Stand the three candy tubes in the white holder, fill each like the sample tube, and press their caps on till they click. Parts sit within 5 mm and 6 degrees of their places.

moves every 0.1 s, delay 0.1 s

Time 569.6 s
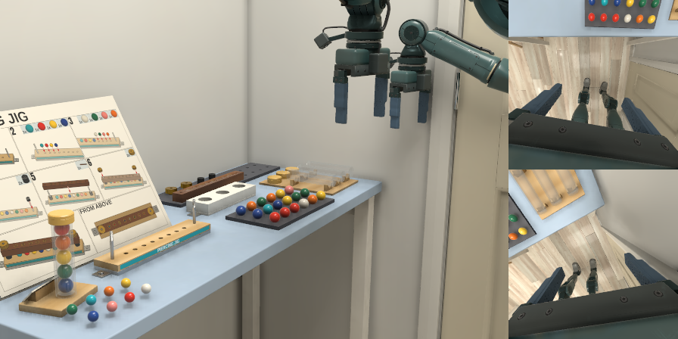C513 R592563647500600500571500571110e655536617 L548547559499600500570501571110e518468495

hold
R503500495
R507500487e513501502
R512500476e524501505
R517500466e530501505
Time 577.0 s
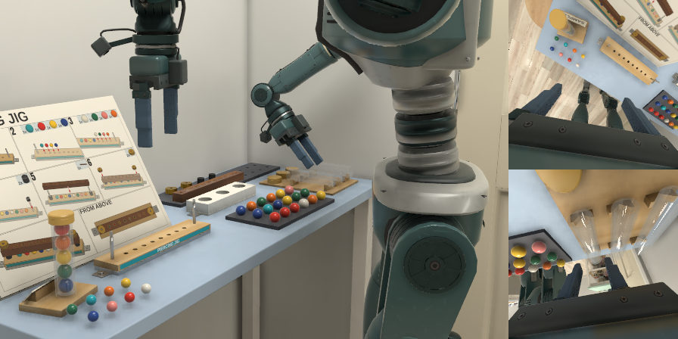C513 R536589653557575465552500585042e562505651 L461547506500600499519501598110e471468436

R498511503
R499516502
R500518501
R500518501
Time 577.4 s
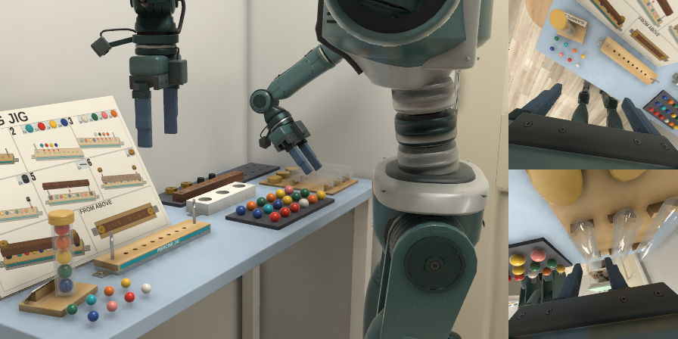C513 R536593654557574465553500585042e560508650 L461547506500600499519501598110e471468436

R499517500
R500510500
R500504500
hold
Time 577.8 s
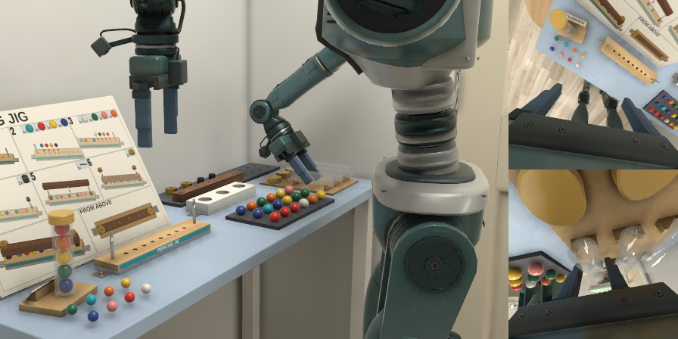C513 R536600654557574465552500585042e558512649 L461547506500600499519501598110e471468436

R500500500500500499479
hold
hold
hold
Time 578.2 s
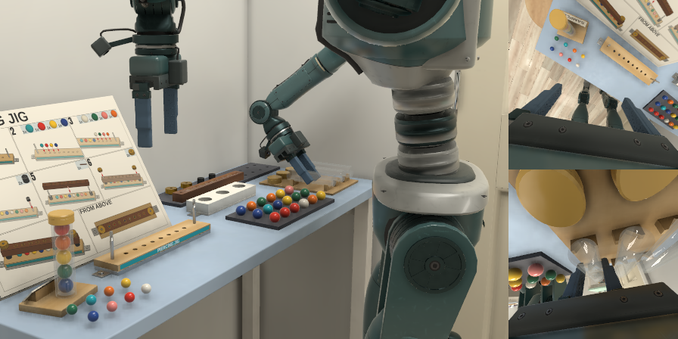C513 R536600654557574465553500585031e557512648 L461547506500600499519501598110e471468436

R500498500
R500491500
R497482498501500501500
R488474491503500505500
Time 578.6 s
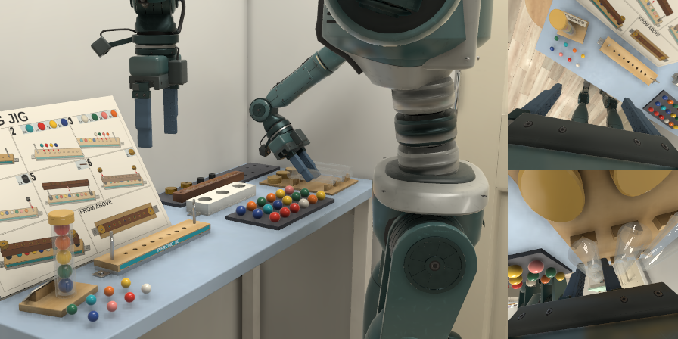C513 R536597654557574465552500585030e558511649 L461547506500600499519501598110e471468436

R478471483505500509500
R468476476507500513500
R461484470509500516500
R457488468510500517500
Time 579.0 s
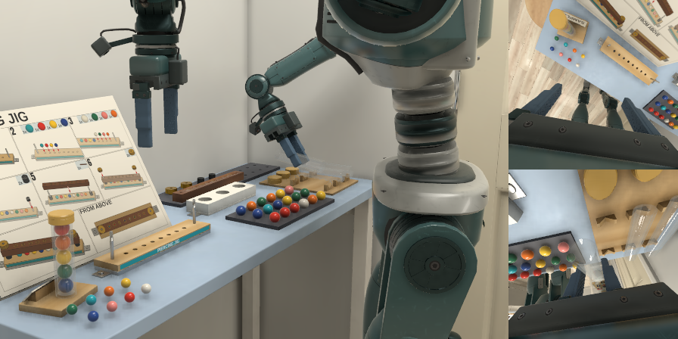C513 R526587647546585472552500585030e564503652 L461547506500600499519501598110e471468436

R456489468510500518500
R457488468510500518500e496495501
R457488468510500518500
R457487468511500517500
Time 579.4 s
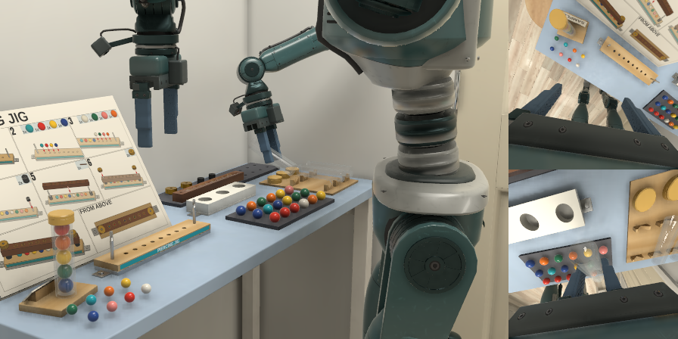C513 R508582633522597487552500586030e564500652 L461547506500600499519501598110e471468436

R458488469511500517500
R462490474510500518500
R468494480510500518500
R473497484510500517500
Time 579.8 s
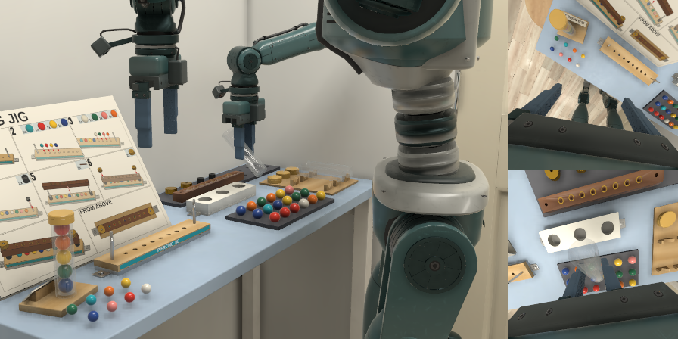C513 R491578621497600502552500585030e559503651 L461547506500600499520501598110e471468436

R477498487511500517500
R479499489511500517500
R480499490511500518500
R481499491510500518500
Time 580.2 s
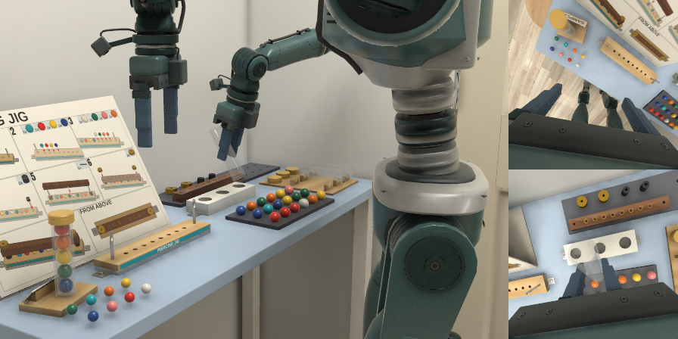C513 R481577616473595517552499585030e556507650 L461547506500600499520501598110e471468436

R482499492510500517500
R482499492511500517500
R482499492511500517500
R484501493510500517500e492516492
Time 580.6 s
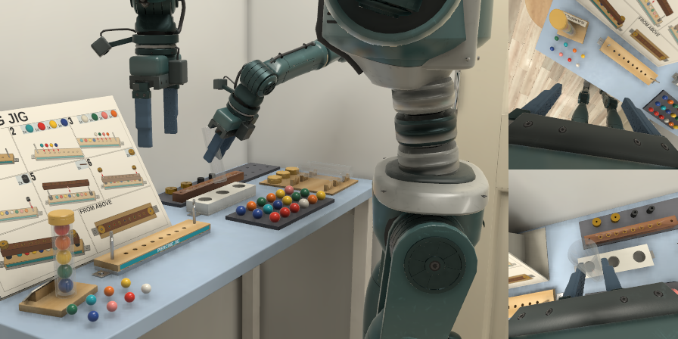C513 R474576612451581531552500585030e553513648 L461547506500600499519501598110e471468436

R486504494509500514500
R491508496506500509500
R496511498503500504500
R499510500501499502500
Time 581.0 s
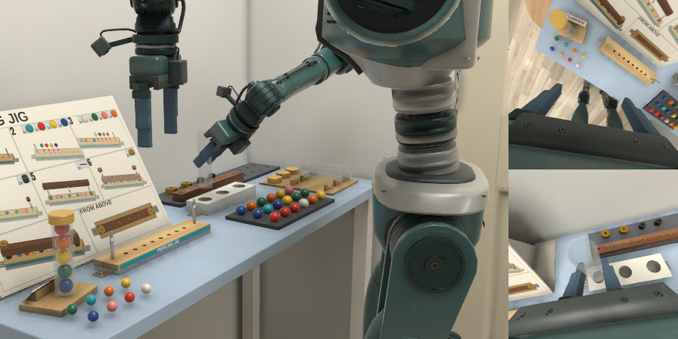C513 R469579610438568539553500585030e550520644 L461547506500600499519501598110e471468436

R500506500
R500503500
hold
hold
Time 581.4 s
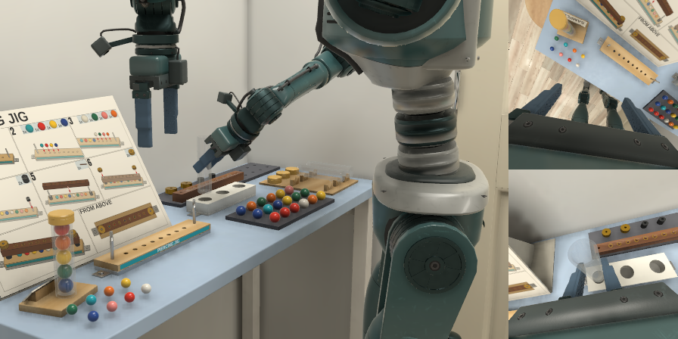C513 R469581610437567538552500585030e550522643 L461547506500600499519501598110e471468436

R500500500
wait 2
R500506500
R501511499501500500500
R501512499
R501510499
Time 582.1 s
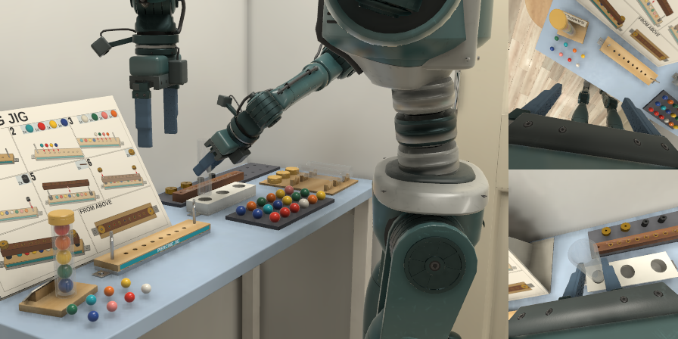C513 R469584610437567539552500585030e550523643 L461547506500600499519501598110e471468436

R500510500
R500511500
R500512500
R500511500
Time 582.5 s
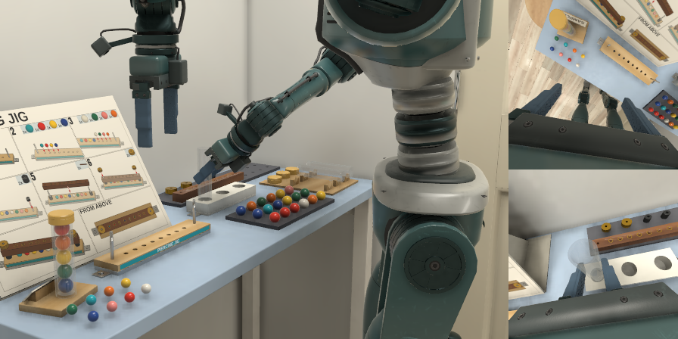C513 R469588610437567539552499585030e550525641 L461547506500600499519501598110e471468436

R500507500
hold
hold
R501502500500500500512
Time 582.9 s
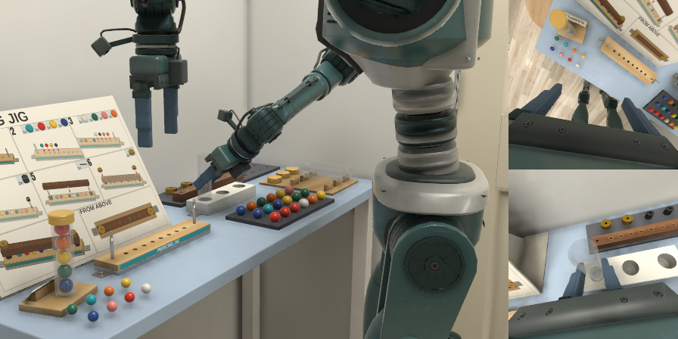C513 R469591610437567539552499585030e550526641 L461547506500600499519501598110e471468436

hold
R500501500
hold
R502495498
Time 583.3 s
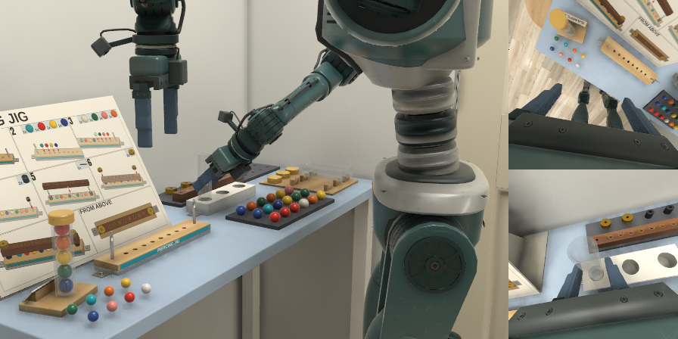C513 R469591610437567539552499585042e550526640 L461547506500600499519501598110e471468436

R507490495
R515481491
R523472486e506490507
R530466487498501497500
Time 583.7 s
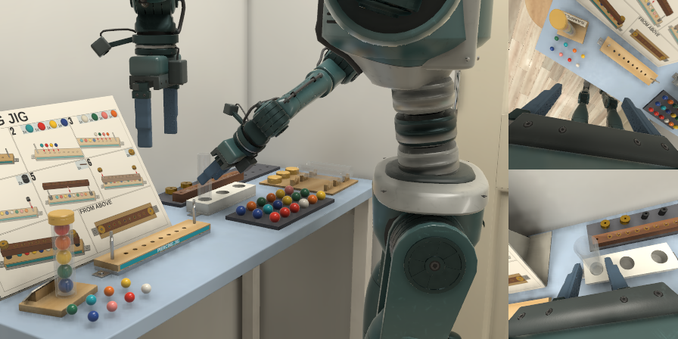C513 R473585607437567539552499585042e551525641 L461547506500600499519501598110e471468436

R534465495496501493500
R533470507493500489500
R529481519491500485500
R524489526490500483500
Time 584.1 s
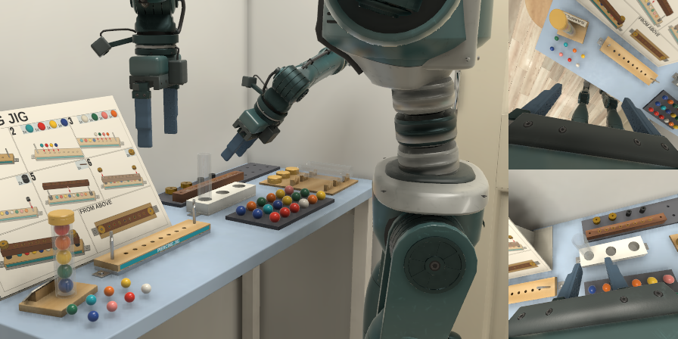C513 R487572606445576534552500585042e557515647 L461547506500600499519501598110e471468436

R522491528489500482500
R522491528489501482500
R523492528489501483500
R524495528489500483500
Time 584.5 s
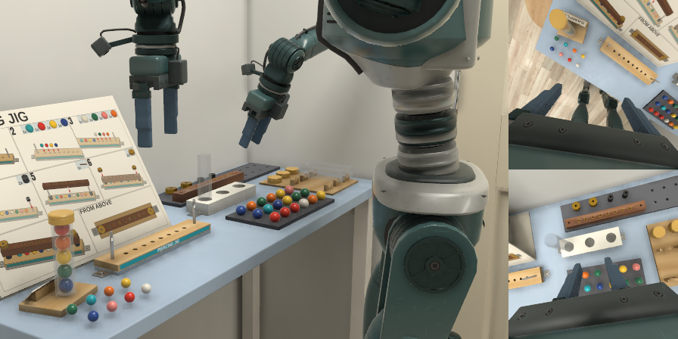C513 R496569618467592521552499585042e568497652 L461547506500600499519501598110e471468436

R525498528489500483500
R525500528489501483500
R527503528489501482500
R528506528489500482500
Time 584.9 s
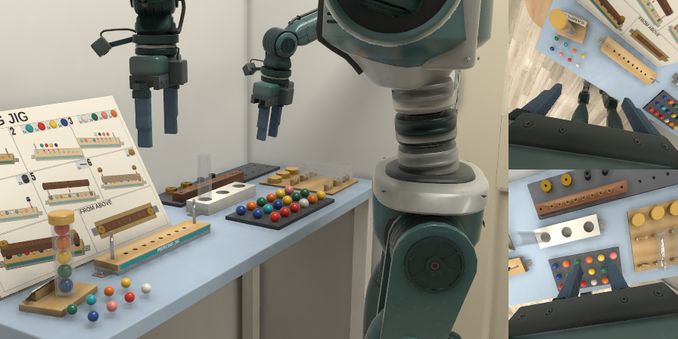C513 R507568630490599506553500585042e576486652 L461547506500600499519501598110e471468436

R530510529489500483500
R531513529489500483500
R532515529489500482500
R531515529489500482500
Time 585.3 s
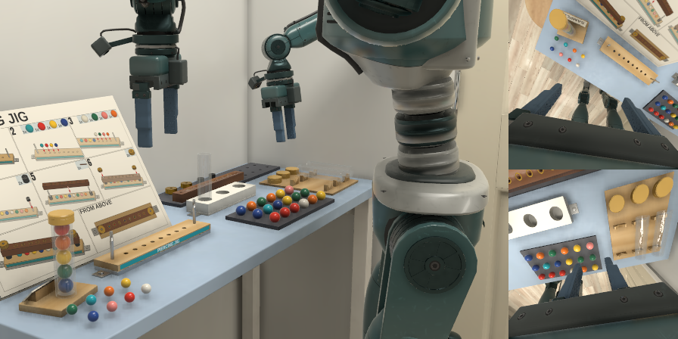C513 R519572642515598490553500585042e578484652 L461547506500600499520501598110e471468436

R531516529490500483500
R532515530490500483500
R532515530490499482500
R530515529490499483500
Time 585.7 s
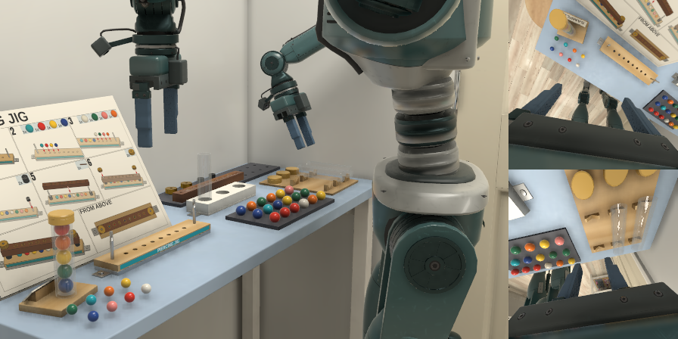C513 R532578655539589475553500585042e574490653 L461547506500600499519501598110e471468436

R528516527491500484500
R521516521493500488500
R512515512497500493500
R505513505500499497500
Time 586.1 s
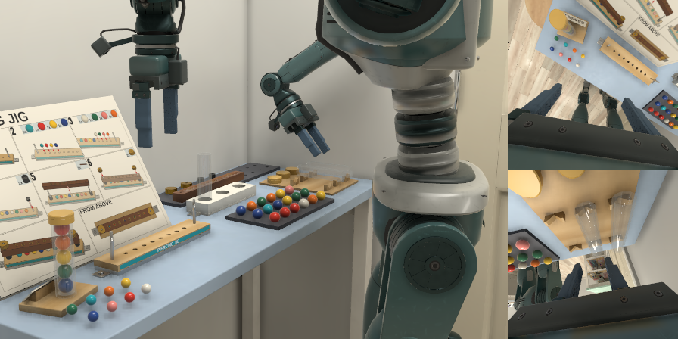C513 R542585664555575465553501585042e566501652 L461547506500600499519501598110e471468436

R502509502
R500505501
R500502501500500500500
R500501500
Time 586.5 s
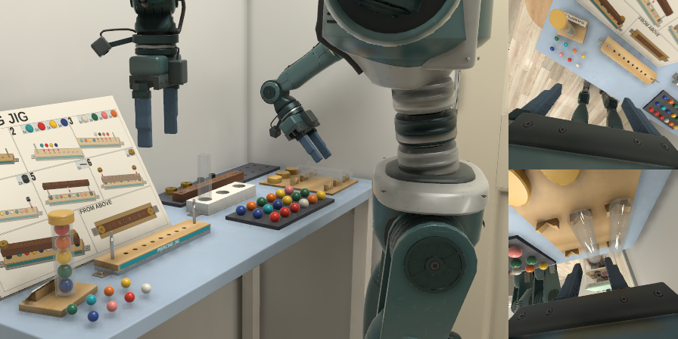C513 R543588665557575465552500585042e564504651 L461547506500600499519501598110e471468436

hold
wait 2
R499507500
R499514500e492508498
R500519500e490511497
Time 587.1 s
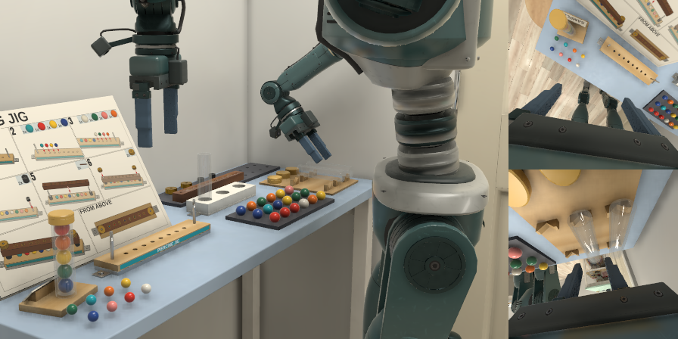C513 R543589665557575465552500585042e563505651 L461547506500600499519501598110e471468436

R500520501e490512496
R500519500
R499516500
R500509500
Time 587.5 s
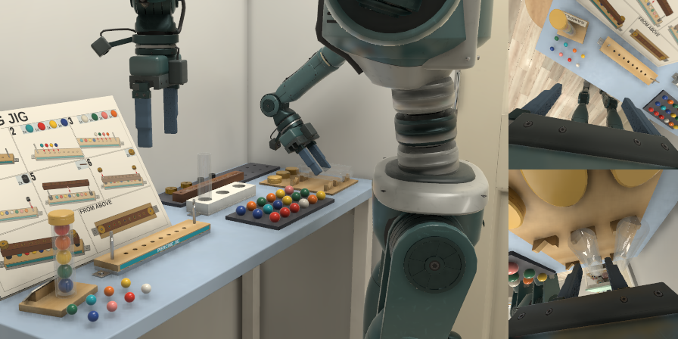C513 R543597665557574465552500585042e559510649 L461547506500600499520501598110e471468436

hold
hold
R500500500500500500479
hold
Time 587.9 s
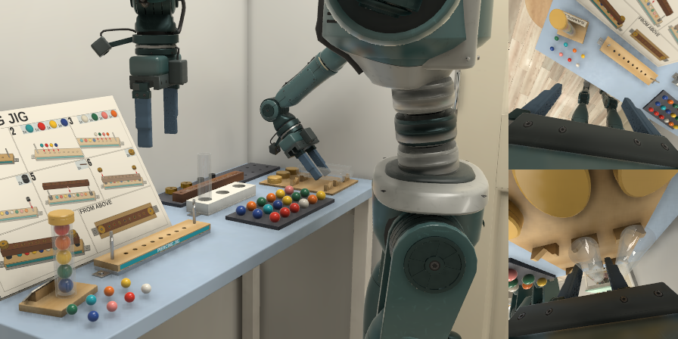C513 R543600665557574465552500585042e558512649 L461547506500600499519501598110e471468436

hold
hold
R500499500
R499492500
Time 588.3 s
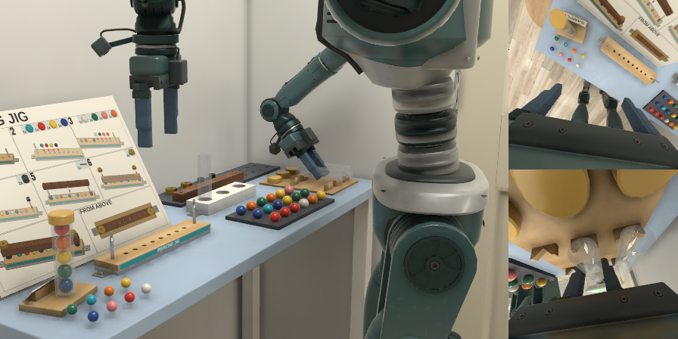C513 R543600665557574465552500585030e558512649 L461547506500600499519501598110e471468436

R497482498501500501500
R489474492503500504500
R479471484505500509500
R469477477508500513500
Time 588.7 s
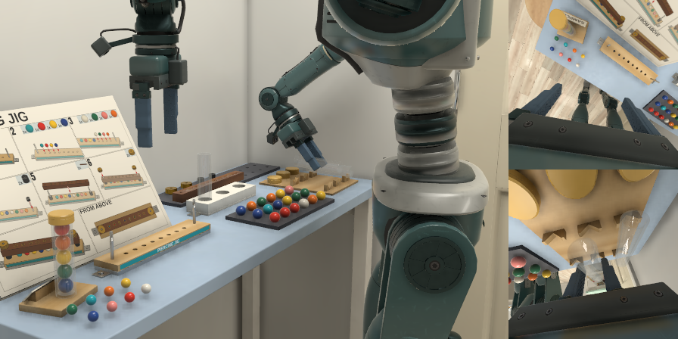C513 R541593664555577467552499585030e562506651 L461547506500600499519501598110e471468436

R463484472509501516500
R460489470510501517500
R459489471510500517500
R458489470510500518500
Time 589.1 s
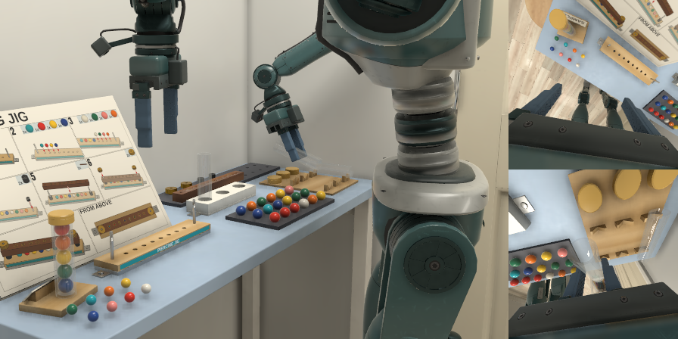C513 R524585652534592480552499585030e569496652 L461547506500600499519501598110e471468436

R458489470510500518500
R459488471510500517500
R460489472510500517500
R464492477511500518500
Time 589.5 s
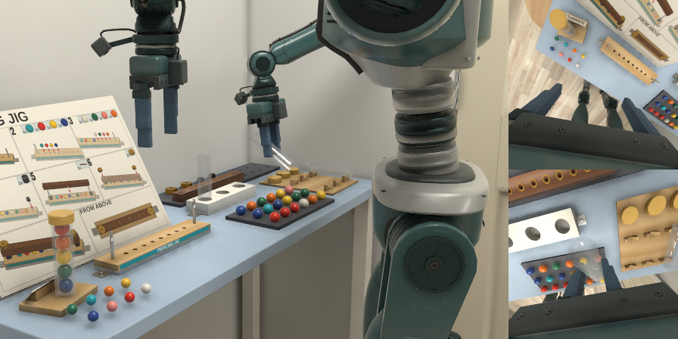C513 R507580639510599494552499585030e569494653 L461547506500600499519501598110e471468436

R470494481511500518500
R475496485510500517500
R477498488510500517500
R479500490511500517500
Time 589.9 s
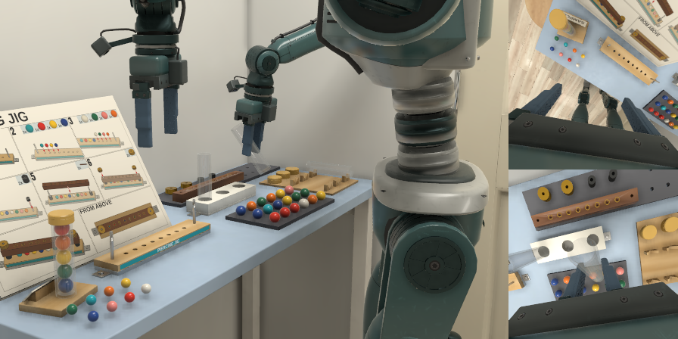C513 R495578632485598510553499585030e568496653 L461547506500600499520501598110e471468436

R481500491511500518500
R482499492511500518500
R483499493510500517500
R482499493511500517500
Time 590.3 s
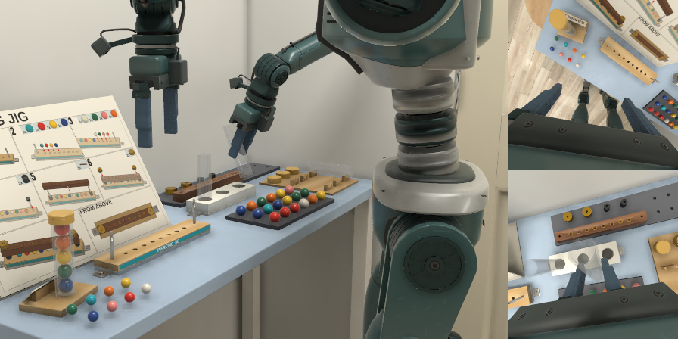C513 R488578629464590523553500585030e567499652 L461547506500600499520501598110e471468436

R482499493511500517500e491515497
R484501494510500516500
R486503495509500515500
R492509496506500509500
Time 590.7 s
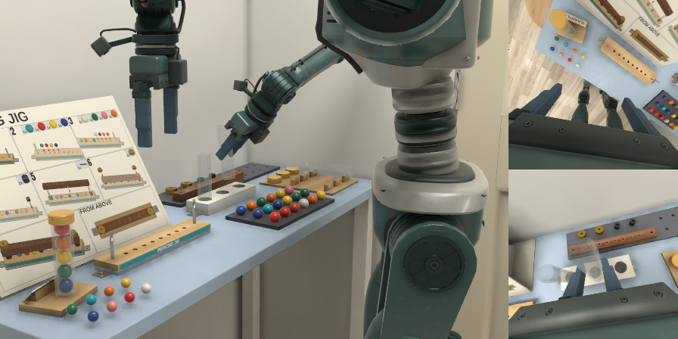C513 R480578625442573536553500585030e564506651 L461547506500600499519501598110e471468436

R496511497503500505500
R499509500
R500506500
R500503500
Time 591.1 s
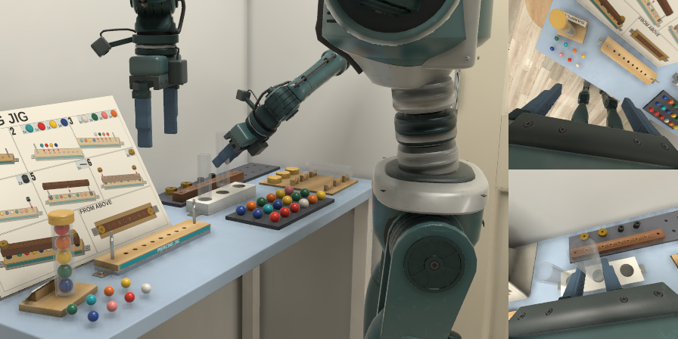C513 R478582625437567540553500585030e562512649 L461547506500600499519501598110e471468436

R500502500
hold
hold
hold
R500504500
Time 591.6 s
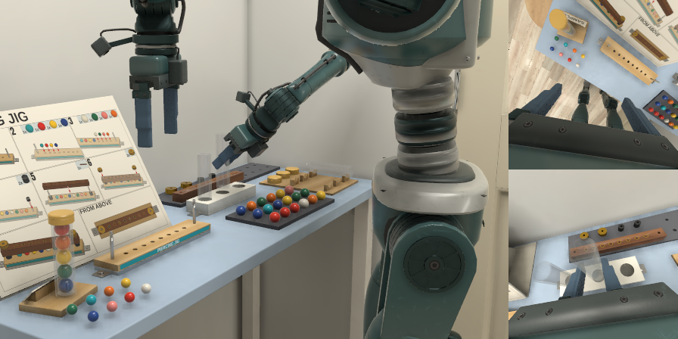C513 R478582624437567539553500585030e562512649 L461547506500600499519501598110e471468436

R499508501
R499510500
R500509500
R501510500
